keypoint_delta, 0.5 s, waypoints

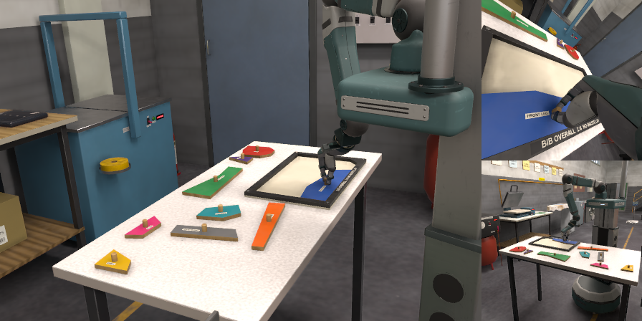R 238 534 1369, -2 100 4, -33 -4 94, 1, tips 16 36 124, 16 60 125, 7 45 63. Base. Camera 1369, -2 32 95, 100 5 0

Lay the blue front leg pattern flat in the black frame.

R500500500505500486496499512t500488500i500512499m500498503
